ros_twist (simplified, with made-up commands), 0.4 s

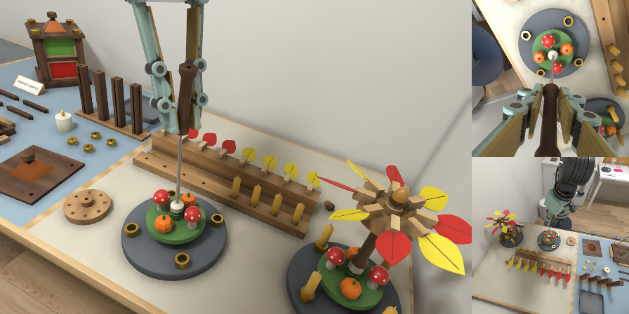R 663 -10 279, -14 -26 -96, 87 -50 1, 24. Camera 303 -232 512, 77 26 -58, 42 -90 15

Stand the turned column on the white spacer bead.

twist: {linear: {x: 0.001, y: 0.004, z: -0.025}, angular: {x: -0.18, y: 0.07, z: 0.00}}
gripper: {position: 0.014}
